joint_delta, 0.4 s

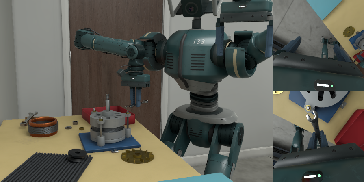R joints 104 44 -103 140 -86 80 85, 280 -132 128, 1 0 -100, 17 -99 0, 13. L joints 141 52 -122 83 -62 104 -154, 455 352 356, 0 0 -100, 0 -100 0, 110. Torso joints 356. Base. Camera 1206 612 381, -77 -61 -17, -62 78 1

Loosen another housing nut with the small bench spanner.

R474494481491460488499487 B500500500
